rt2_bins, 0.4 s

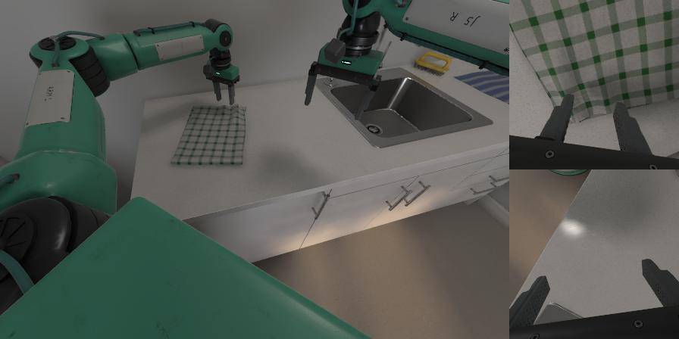R 572 85 1119, 0 0 -100, 0 100 0, 110. L 659 475 978, 0 1 -100, -4 100 1, 48. Camera 123 41 1382, 55 32 -77, 50 -87 0

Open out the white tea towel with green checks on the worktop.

0 128 128 128 128 128 128 0 125 122 126 127 128 73 145
